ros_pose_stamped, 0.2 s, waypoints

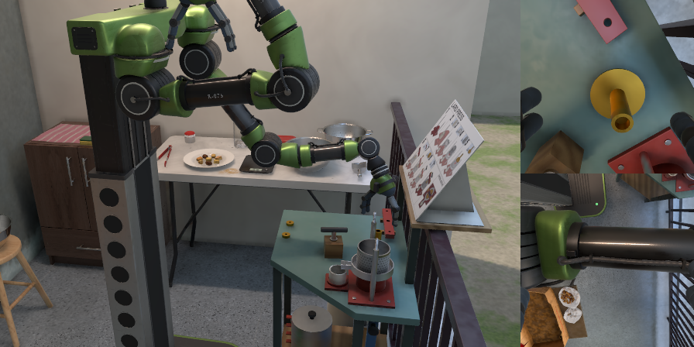R 237 -245 1569, 0 0 -100, 100 0 0, 126, tips 0 -75 146, 12 74 147, -12 74 147. L 698 207 927, 0 -1 -100, 78 -63 0, 106, tips 0 62 146, 12 -61 147, -12 -61 147. Base. Camera 607 -1381 1762, -18 90 -40, 98 20 -1
right_pose: {position: {x: 0.2370, y: -0.2447, z: 1.5693}, orientation: {x: -0.707, y: -0.707, z: 0.001, w: 0.001}}
right_gripper: {position: 0.1261}
right_thumb: {thumb_x: 0.0000, thumb_y: -0.0748, thumb_z: 0.1456}
right_index: {index_x: 0.0115, index_y: 0.0736, index_z: 0.1467}
right_middle: {middle_x: -0.0115, middle_y: 0.0736, middle_z: 0.1467}
left_pose: {position: {x: 0.6980, y: 0.2074, z: 0.9270}, orientation: {x: 0.902, y: 0.431, z: -0.003, w: 0.002}}
left_gripper: {position: 0.1064}
left_thumb: {thumb_x: 0.0000, thumb_y: 0.0622, thumb_z: 0.1459}
left_index: {index_x: 0.0115, index_y: -0.0613, index_z: 0.1466}
left_middle: {middle_x: -0.0115, middle_y: -0.0613, middle_z: 0.1466}
base: {forward: 0.0000, left: 0.0000, turn_left: 0.000}

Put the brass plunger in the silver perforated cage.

right_pose: {position: {x: 0.2369, y: -0.2448, z: 1.5693}, orientation: {x: -0.707, y: -0.707, z: 0.000, w: 0.000}}
left_pose: {position: {x: 0.7019, y: 0.1878, z: 0.9170}, orientation: {x: 0.904, y: 0.427, z: 0.002, w: 0.002}}
left_gripper: {position: 0.0816}
left_thumb: {thumb_x: 0.0000, thumb_y: 0.0499, thumb_z: 0.1459}
left_index: {index_x: 0.0115, index_y: -0.0476, index_z: 0.1466}
left_middle: {middle_x: -0.0115, middle_y: -0.0476, middle_z: 0.1466}
base: {forward: -0.0001, left: 0.0005, turn_left: 0.000}
